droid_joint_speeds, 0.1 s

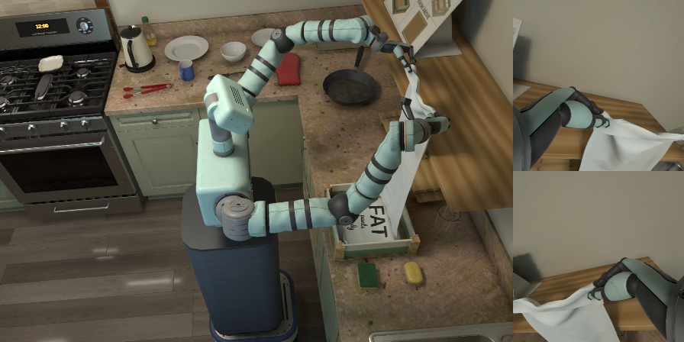R joints 89 20 11 71 75 -112 102, 597 -92 1578, 22 86 -45, 97 -25 0, 0, tips 13 35 106, 18 41 105, 4 39 106. L joints 123 64 -94 72 136 -44 82, 596 124 1579, 22 -86 -46, -97 -25 0, 0, tips 14 -36 106, 18 -44 106, 4 -38 106. Torso joints 425. Base. Camera 116 -965 2421, -2 65 -76, 100 -5 -7

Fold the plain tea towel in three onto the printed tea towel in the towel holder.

[-0.04, -0.01, 0.00, -0.06, -0.07, 0.12, -0.12, 1.00, 0.000, 0.000, 0.000, 0.000, 0.000, 0.000, 0.000, 0.000, 0.000, 0.03, -0.07, -0.17, -0.08, 0.15, 0.12, -0.18, 1.00, 0.000, 0.000, 0.000, 0.000, 0.000, 0.000, 0.000, 0.000, 0.000, -0.001, 0.000, 0.000, 0.00]
